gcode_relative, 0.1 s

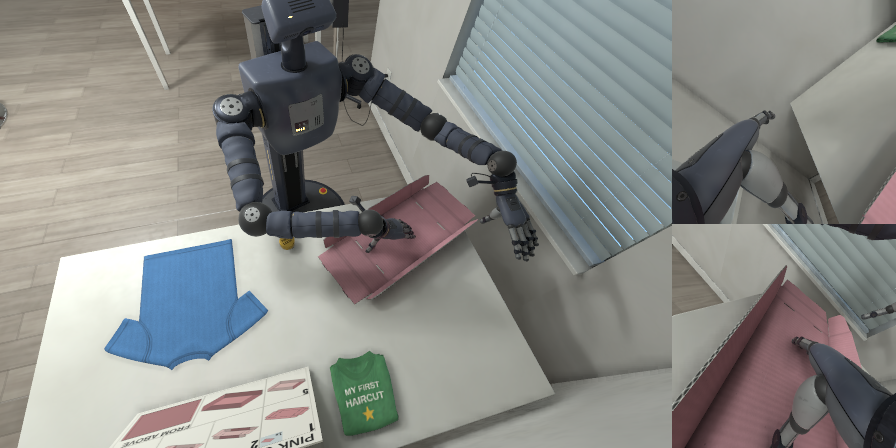R 544 47 781, 1 -1 -100, 5 100 -1, 96, tips 3 -29 113, 25 135 106, 3 143 112, -16 136 106, -37 122 88. L 763 288 897, 26 -8 -96, -92 28 -28, 96, tips 17 29 116, 25 -137 104, 4 -144 110, -17 -139 104, -37 -122 87. Base. Camera 856 -403 1677, -42 32 -85, 54 84 5

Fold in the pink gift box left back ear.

T2 G91 G1 X-1.8 Y0.9 Z-6.2 A-0.2 B-0.9 C0.5 S96.0
